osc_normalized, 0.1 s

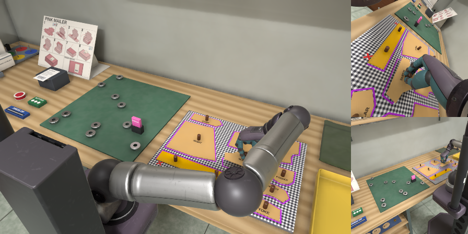R 434 -294 61, 1 1 -100, 11 99 1, 3, tips 15 37 124, 24 52 126, 6 57 125, -10 43 56, -22 42 51. Base. Camera -260 -371 746, 70 36 -61, 45 -89 -1

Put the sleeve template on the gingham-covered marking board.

[0.002, 0.005, -0.003, 0.000, 0.000, 0.000, 1.00, 0.000, 0.000, 0.000, 0.000, 0.000, 0.000, 0.000, 0.000, 0.000, 0.000, 0.000, 0.000, 0.000, 0.000, 0.000, 0.000, 0.000, 0.000]
